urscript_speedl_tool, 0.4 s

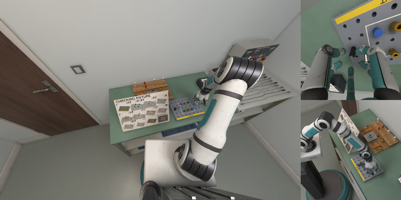R 469 778 556, 18 97 14, -52 -3 86, 51, tips 0 -34 147, 33 -11 146, 20 27 147, -20 27 147, -32 -10 146. Base. Camera 861, 0 81 59, 100 0 0

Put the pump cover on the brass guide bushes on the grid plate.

speedl(in_tool([0.059, 0.088, -0.113, 0.01, 0.06, -0.08]), a=5)
rq_move(173)
set_thumb([0.000, 0.000, 0.000])
set_index([0.000, 0.000, 0.000])
set_middle([0.000, 0.000, 0.000])
set_ring([0.000, 0.000, 0.000])
set_little([0.000, 0.000, 0.000])
set_base([0.000, 0.000, 0.000])
